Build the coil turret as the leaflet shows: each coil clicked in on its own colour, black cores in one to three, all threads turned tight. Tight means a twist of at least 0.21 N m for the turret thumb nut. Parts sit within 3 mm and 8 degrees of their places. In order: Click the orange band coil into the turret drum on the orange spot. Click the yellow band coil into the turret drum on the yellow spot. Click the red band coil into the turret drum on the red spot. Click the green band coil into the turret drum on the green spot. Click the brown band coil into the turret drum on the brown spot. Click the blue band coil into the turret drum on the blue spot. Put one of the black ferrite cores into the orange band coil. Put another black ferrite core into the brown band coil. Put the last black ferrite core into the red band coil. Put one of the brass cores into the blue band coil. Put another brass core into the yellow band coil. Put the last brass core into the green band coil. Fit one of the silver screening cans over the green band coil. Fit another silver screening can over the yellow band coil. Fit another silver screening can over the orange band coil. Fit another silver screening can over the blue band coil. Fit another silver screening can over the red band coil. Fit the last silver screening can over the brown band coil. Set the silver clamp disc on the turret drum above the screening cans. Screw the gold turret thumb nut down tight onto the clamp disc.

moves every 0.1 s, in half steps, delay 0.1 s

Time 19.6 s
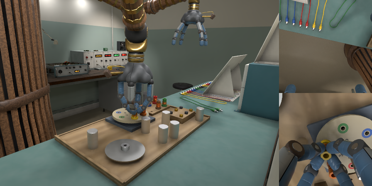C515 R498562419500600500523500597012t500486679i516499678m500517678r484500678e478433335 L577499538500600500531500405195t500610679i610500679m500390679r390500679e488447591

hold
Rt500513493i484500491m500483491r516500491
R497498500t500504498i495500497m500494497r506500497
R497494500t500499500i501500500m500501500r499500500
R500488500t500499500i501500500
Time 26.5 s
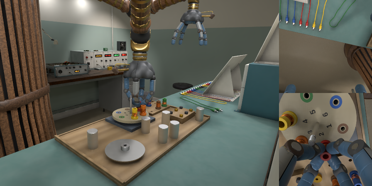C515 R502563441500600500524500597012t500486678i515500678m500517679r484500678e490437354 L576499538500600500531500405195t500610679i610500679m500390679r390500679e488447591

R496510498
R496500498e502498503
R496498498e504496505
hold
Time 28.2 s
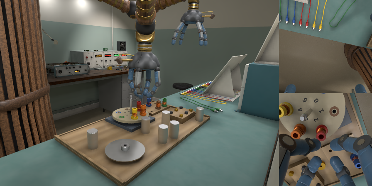C515 R507554446500600500538500593031t500475678i525500678m500525679r475501678e492434357 L577499538500600500531500405195t500610679i610500679m500390679r390500679e488447591

R534498537502534499500r499499500
R534500534500534497500
R533504535499534498500i501500500e512520539
R534506537502534499500e512520541
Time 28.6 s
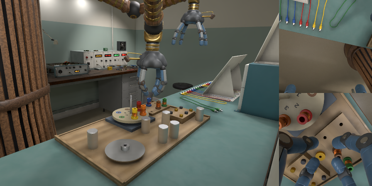C515 R516554455500600499563501578041t500469678i530500679m500530679r470500679e494438364 L577499538500600500531500405195t500610679i610500679m500390679r390500679e488447591

R535506536502532499500
R535506536502532499500
R533508535500534497500
R534510534499534498500
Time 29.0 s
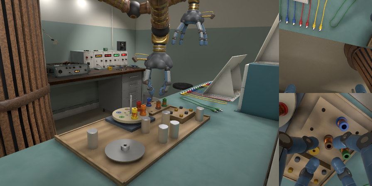C515 R524556464499600500581501559041t500469678i531500679m500530679r470500679e497443372 L577499538500600500531500405195t500610679i610500679m500390679r390500679e488447591

R533510535500532500500e507520545
R530508532502530499500e506516541
R525510526500526497500e504516538
R516510518500516497500e502514529
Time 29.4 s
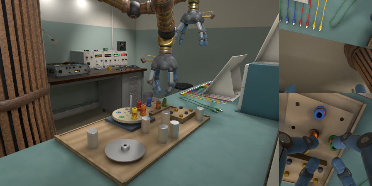C515 R532558472499600499593501537041t500469678i531500679m500530679r470500679e498447382 L577499538500600500531500405195t500610679i610500679m500390679r390500679e488447591

R507506509502510499500
R502502503
hold
hold
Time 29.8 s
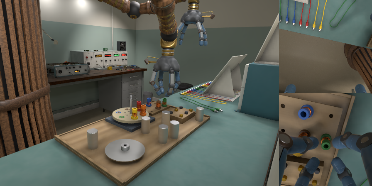C515 R535560475499600500596501528041t500469678i531500679m500530679r470500679e499449385 L577499538500600500531500405195t500610679i610500679m500390679r390500679e488447591

R498498497
R498500497t500502500i498500500m500498500r502500500
R499516498t500504500i496500500m500496500r505500500
R499534498i496500500m500496500
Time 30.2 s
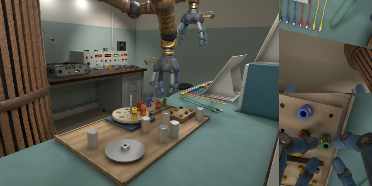C515 R535560475500600500596500528040t500470678i530500679m500530679r470500679e498449385 L577499538500600500531500405195t500610679i610500679m500390679r390500679e488447591

R498536497t500504500i496500500m500495500r505500500
R496528498t500504500i495500500m500495500r505500500
R496516498m500495500r505500500
Rt500504501i495500500m500495500r505500500
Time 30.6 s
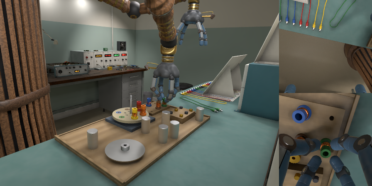C515 R535568475499600500596501528029t500475678i525500679m500524679r476500679e497454387 L577499538500600500531500405195t500610679i610500679m500390679r390500679e488447591

R499498498t500504501i495500500m500495500r505500500
Rt500504500i495500500m500495500r505500500
Rt500506500i495500500m500495500r505500500
Rt500506500i495500500m500495500r506500500
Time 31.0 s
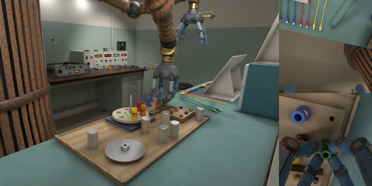C515 R535568475500600500596500528019t500480679i520500679m500519679r482500679e497454387 L577499538500600500531500405195t500610679i610500679m500390679r390500679e488447591

Rt500505500i497500500m500494500r501500500
Rt500503498i494500497m500494497r506500497
Rt500509494i486500492m500485491r515500491
R498498497t500514490i478500486m500478485r523500486e503496508
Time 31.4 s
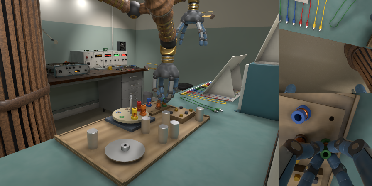C515 R535568475500600500596500528015t500482680i518500679m500517680r483500680e497454387 L577499538500600500531500405195t500610679i610500679m500390679r390500679e488447591

R498488497t500515491m500478486r523501486
R498476497
R496462495t500514492m501479487
R497450487i480499488
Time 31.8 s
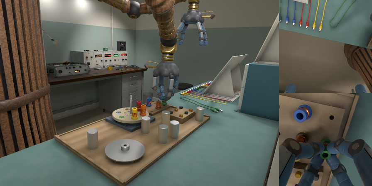C515 R535565475500600500596500528013t500483678i516500678m499516679r484499679e498452387 L577499538500600500531500405195t500610679i610500679m500390679r390500679e488447591

R497436464e503462462
R493430442e499454443
R487434424e490458429
R481444414e481466421
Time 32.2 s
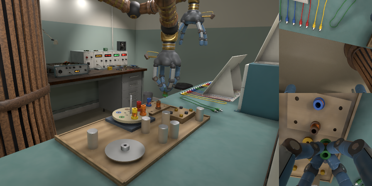C515 R534551466500600500596500528013t500483678i517500678m499515679r484499679e498444377 L577499539500600500531500405195t500610679i610500679m500390679r390500679e488447591

R469456408e472470413
R459466408e468474416
R448476411e463478420
R439482416e458484424
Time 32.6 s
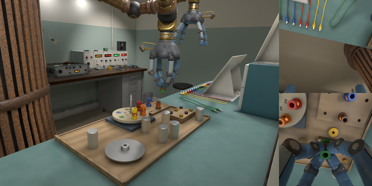C515 R527542446500600500596499528013t500483678i517500678m499515679r484499679e492436357 L577499538500600500531500405195t500610679i610500679m500390679r390500679e488447591

R430490423e455486426
R420496430e455490436
R412504439i480498488m502479487r522502486e454496442
R408510450e455504449
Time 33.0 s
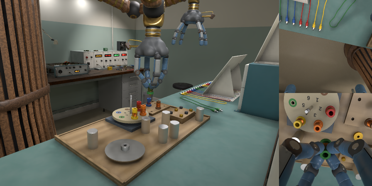C515 R511540430500600500596500528013t500483678i517500678m499515679r484499679e481432339 L577499538500600500531500405195t500610679i610500679m500390679r390500679e488447591

R406522461e460512458
R408532473e467520470
R424544483
R443552491
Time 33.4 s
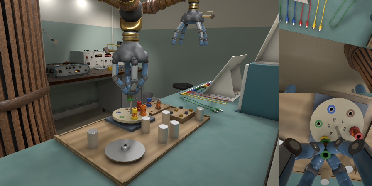C515 R494545423500600500596500528013t500483678i517500678m500515679r485499679e471434329 L577499538500600500531500405195t500610679i610500679m500390679r390500679e488447591

R466544496
R484530499
R494514499
hold
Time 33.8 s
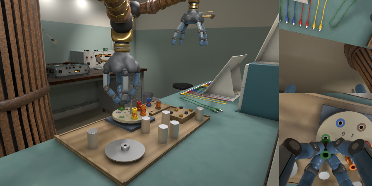C515 R486554421500600500596500528013t500483678i517500678m500515679r485499679e468442328 L577499538500600500531500405195t500610679i610500679m500390679r390500679e488447591

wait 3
R500500500
hold
R498498501
hold
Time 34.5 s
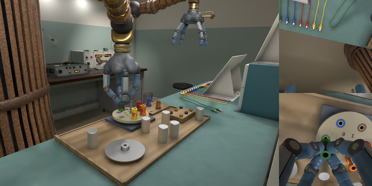C515 R486555421500600500596500528013t500483678i517500678m500515679r485499679e468442328 L577499538500600500531500405195t500610679i610500679m500390679r390500679e488447591

hold
hold
R499512498
R499524498
R499528498e505514509
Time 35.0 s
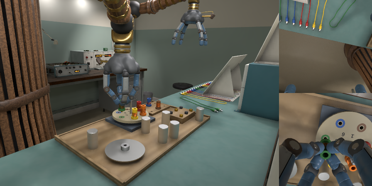C515 R486556422500600500596500528013t500483678i517500678m500515679r485499679e468443328 L577499538500600500531500405195t500610679i610500679m500390679r390500679e488447591

R499526498
R497526500
R497524500
R497520500
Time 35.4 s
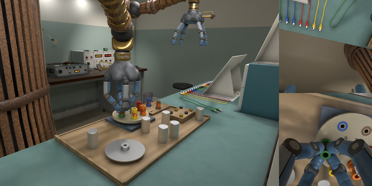C515 R486562421499600500596501528012t500483678i517500678m500515679r485499679e468446330 L577499538500600500531500405195t500610679i610500679m500390679r390500679e488447591

R497526500i479500488m500479487r521501487
R499526498
R499522498
R499512498
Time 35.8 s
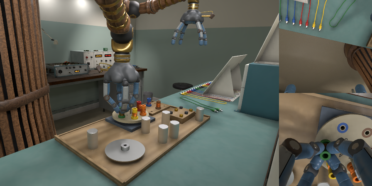C515 R486563422500600500596500528012t500483678i516500678m500515678r485499678e468447330 L576499538500600500531500405195t500610679i610500679m500390679r390500679e488447591

R498502497
R498500497
hold
hold
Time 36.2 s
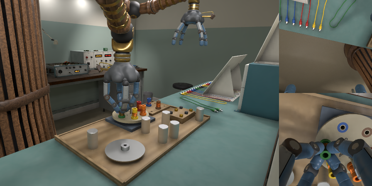C515 R486563422499600500596501528012t500483678i517500678m500515678r485499678e468447329 L577499538500600500531500405195t500610679i610500679m500390679r390500679e488448591

hold
R499500498t500511494i484500491m500484491r516501491
Rt500504498i494500497m500494497r506500497
R499496498t500499500i501500500m500501500r499500500
R499488498t500499500i501500500m500501500r499500500
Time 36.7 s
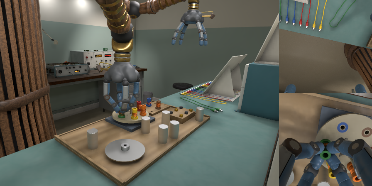C515 R486563422500600500596500528013t500483678i517500678m500515678r484499678e468447329 L577499538500600500531500405195t500610679i610500679m500390679r390500679e488447591

R499474498t500498500i501500500m500501500r498500500e510478503
R498458501t500498499i501500499m500502499r498500499
R502436506t500495499i505500499m500506499r494500500
R509420511t500489500i511500500m500512500r488500500
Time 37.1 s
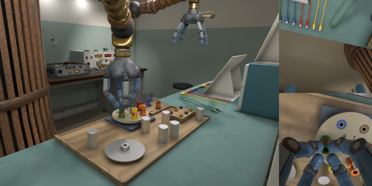C515 R486557422500600500596500528017t500480679i519500679m500517679r482499678e469443329 L577499538500600500531500405195t500610679i610500679m500390679r390500679e488447591

R521420524m500512501e528452513
R532430538r491501501
R547454554
R559480566i502500500
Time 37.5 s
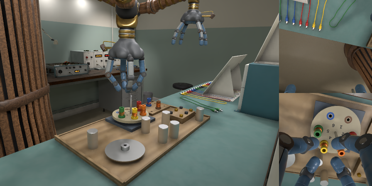C515 R491541427500600500596500528039t500470679i529500679m500529679r471499678e474434331 L577499538500600500531500405195t500610679i610500679m500390679r390500679e488447591

R564506572
R565524571e552522576
R563536568
R560544567
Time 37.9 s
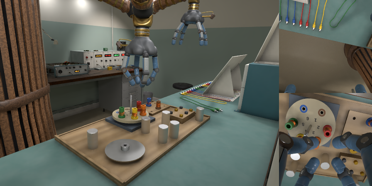C515 R505541442499600499596501528041t500469679i531500679m500530679r469500679e485436346 L577499538500600500531500405195t500610679i610500679m500390679r390500679e488447591

R559550566
R556552563e529538579
R550550555e524532573
R543546545e516530563
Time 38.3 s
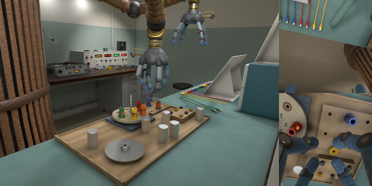C515 R518552457498600499596502528041t500469679i531500679m500530679r469500679e493444363 L577499538500600500531500405195t500610679i610500679m500390679r390500679e488447591

R531534529
R515522516
R505510504
hold
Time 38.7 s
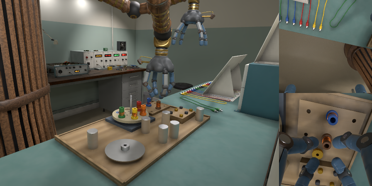C515 R526559465499600499596501528041t500469679i531500679m500530679r469500679e495449373 L577499539500600500531500405195t500610679i610500679m500390679r390500679e488447591

hold
hold
R499518498t500502500i498500500m500497500r503500500
R499536498t500505500i496500500m500495500r505500500
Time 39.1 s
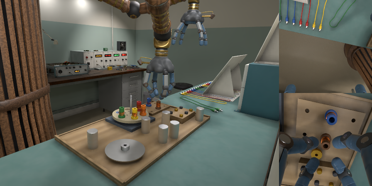C515 R526560465500600500596500528041t500469679i531500679m500530679r469500679e495449373 L577499538500600500531500405195t500610679i610500679m500390679r390500679e488447591

R497538500i496500500m500495500r505500500
R499528498t500505500i495500500m500495500r505500500
R498516497t500505500i495500500m500495500r505500500
Rt500505500i495500500m500495500r505500500
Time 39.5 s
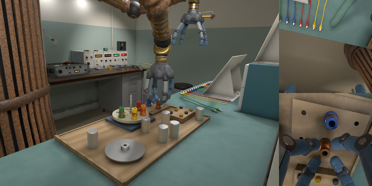C515 R526567465499600500596501528032t500474679i527500679m500526679r474500679e494454375 L577499538500600500531500405195t500610679i610500679m500390679r390500679e488447591

Rt500505500i495500500m500494500r506500500
Rt500505500i495500500m500494500r506500500
Rt500505500i495500500m500494500r506500500
Rt500505500i495500500m500494499r506500499
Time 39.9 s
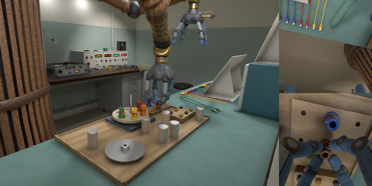C515 R526568465500600500596500528020t500481679i521500679m500520679r480500679e494455375 L577499538500600500531500405195t500610679i610500679m500390679r390500679e488447591

Rt500500499i495500500m500498499r502500499
R496488498t500499500i497500500m500499499
R494478499t500507496i492500495m500489494r510500494e506486501
R484470499500496500500t500513494i485500490m500482490r518500490e508480497
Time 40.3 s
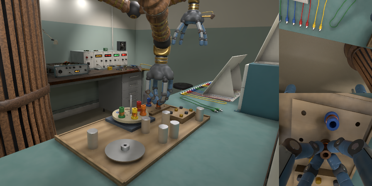C515 R526567465500600500596500528017t500481679i518500680m500518680r482500680e494454375 L577499538500600500531500405195t500610679i610500679m500390679r390500679e488447591

R468466502500490500500i484500490m500482490e505482494
R442464497500482500500e501480482
R420468492500474500500i486500492e498478474
R409474477500470500500t500511494i485499492m501481490r518501491e494480467
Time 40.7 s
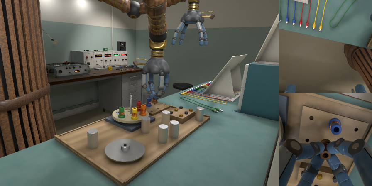C515 R519560465500600500594500535013t500484679i517500678m500517679r484500679e495449372 L577499538500600500531500405195t500610679i610500679m500390679r390500679e488447591

R410478463500468500500t500513493i483499490m501479488r520501489e490480462
R417484448498466501500t500514492i481499489m501477487r522501487e486478453
R425488439500466503500t500515491i479500488m500476486r523501486e482476448
R438494437500470503500e481474446
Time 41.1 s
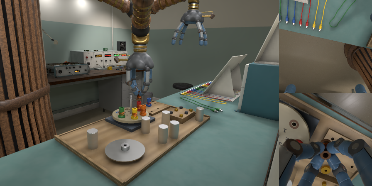C515 R502556459501600500584499554013t500484679i517500678m500516679r484500679e492444362 L577499538500600500531500405195t500610679i610500679m500390679r390500679e488447591

R455496439498476501500i480500488e483476455
R472500454498484501500e487482467
R484502470500492503500
R492502486t500513493i483500490m500480488r520501488
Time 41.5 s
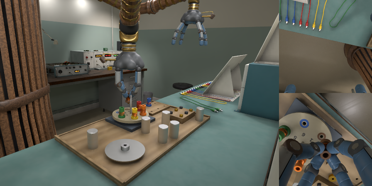C515 R491555446501600500571500571012t500484678i517500678m500516679r484500679e488439352 L577499538500600500531500405195t500610679i610500679m500390679r390500679e488447591

Rt500511494i486500492m500483490r516501490
hold
hold
R499510498m501482490r517501491
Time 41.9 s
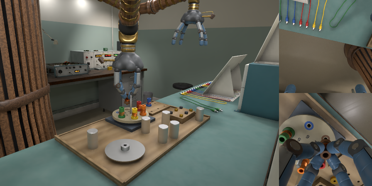C515 R489555444500600500569501572013t500484679i517500678m500516679r484500679e487439350 L577499538500600500531500405195t500610679i610500679m500390679r390500679e488447591

R500522497
R499526498
R499526498
R499526498i487500493r517501490
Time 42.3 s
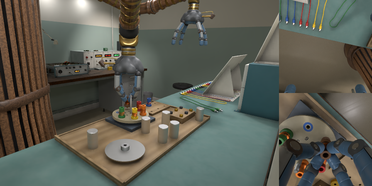C515 R490559444499600500569501572013t500484679i517500678m500516679r484500679e487442351 L577499538500600500531500405195t500610679i610500679m500390679r390500679e488447591

R499524498
R497520500
R498526497t500512493i485500491m500480488r518501489e501512507
R498526497t500514492i481500488m500479487r520500488
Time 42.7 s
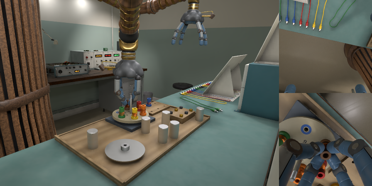C515 R490563444500600500569500572012t500484678i517500678m500516679r485500679e487444352 L576499538500600500531500405195t500610679i610500679m500390679r390500679e488447591

R499520498t500515491i479500487m500477486r522500486
R499510498500500500500m500478487r522501487
R498500497i480501488
R498498497r522501487
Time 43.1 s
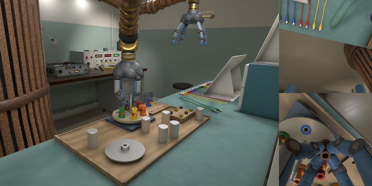C515 R490563444500600500569500572012t500483679i517499677m500515678r485499678e487444352 L577499538500600500531500405195t500610679i610500679m500390679r390500679e488447591

hold
hold
hold
R499498498t500512493i484500491m500483490r517500490
